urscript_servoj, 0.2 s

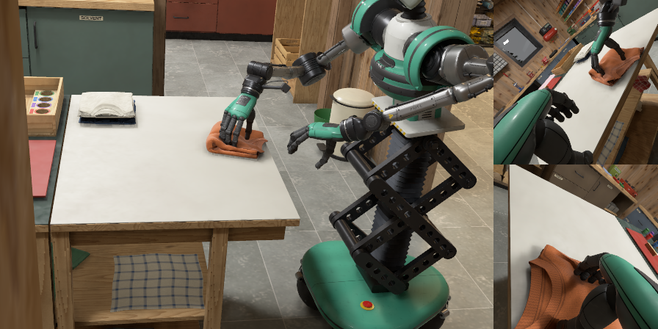R joints 45 26 -45 98 46 -65 -2, 536 -12 22, 5 6 -100, 67 74 7, 75, tips 15 2 124, 21 92 125, 4 91 125, -13 92 122, -28 94 108. L joints 22 110 -43 134 65 1 16, 419 260 101, 31 -17 -93, -72 60 -35, 62, tips 15 -8 124, 21 -85 126, 4 -86 125, -13 -86 122, -28 -88 109. Torso joints 227. Base. Camera 978 1721 855, -23 -86 -46, -97 22 9
servoj([0.7927, 0.4460, -0.7906, 1.7077, 0.8007, -1.1318, -0.0339]) # right
rq_move(57) # right
set_thumb([0.015, 0.002, 0.124]) # right
set_index([0.021, 0.092, 0.125]) # right
set_middle([0.004, 0.091, 0.125]) # right
set_ring([-0.013, 0.092, 0.122]) # right
set_little([-0.028, 0.094, 0.108]) # right
servoj([0.3916, 1.9258, -0.7419, 2.3439, 1.1350, 0.0152, 0.2839]) # left
rq_move(89) # left
set_thumb([0.015, -0.008, 0.124]) # left
set_index([0.021, -0.085, 0.126]) # left
set_middle([0.004, -0.086, 0.125]) # left
set_ring([-0.013, -0.086, 0.122]) # left
set_little([-0.028, -0.088, 0.109]) # left
set_torso([0.227])
set_base([0.000, 0.000, 0.0000])

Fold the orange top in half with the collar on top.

servoj([0.7748, 0.4386, -0.7922, 1.7299, 0.7228, -1.1404, 0.0587]) # right
rq_move(60) # right
set_middle([0.004, 0.090, 0.125]) # right
set_ring([-0.012, 0.092, 0.122]) # right
set_little([-0.028, 0.093, 0.108]) # right
servoj([0.3914, 1.9252, -0.7406, 2.3439, 1.1352, 0.0138, 0.2842]) # left
set_index([0.021, -0.086, 0.126]) # left
set_middle([0.005, -0.086, 0.125]) # left
set_ring([-0.013, -0.085, 0.122]) # left
set_little([-0.027, -0.088, 0.110]) # left
